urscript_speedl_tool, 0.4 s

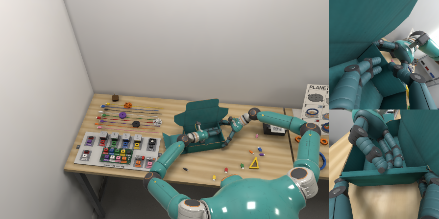R 276 1364 966, -78 60 -15, -16 3 99, 126, tips 0 -80 142, 12 82 141, -12 78 144. L 262 1334 973, 88 22 43, 44 -71 -55, 14, tips 0 17 146, 12 -15 147, -12 -13 146. Base. Camera 1406, -3 76 65, 100 3 0

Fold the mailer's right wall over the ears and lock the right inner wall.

speedl(in_tool([0.000, 0.000, 0.000, 0.00, 0.00, 0.00]), a=5) # right
rq_move(0) # right
set_thumb([0.000, 0.000, 0.000]) # right
set_index([0.000, 0.000, 0.000]) # right
set_middle([0.000, 0.000, 0.000]) # right
speedl(in_tool([-0.009, -0.009, 0.002, 0.00, 0.00, 0.00]), a=5) # left
rq_move(254) # left
set_thumb([0.000, 0.000, -0.002]) # left
set_index([0.000, 0.000, 0.000]) # left
set_middle([0.000, -0.003, 0.003]) # left
set_base([0.000, 0.000, 0.000])
